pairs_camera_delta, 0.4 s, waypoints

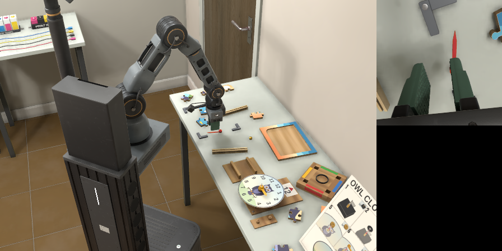R 114 -3 1964, 3 79 61, -20 -59 78, 27. Base. Camera 1265, -3 -79 -61

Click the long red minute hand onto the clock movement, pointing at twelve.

position x=+15 y=-5 z=+25 rotation rx=+0.3 ry=+5.6 rz=+4.6 | base forward=+0 left=+0 turn_left=+0.0
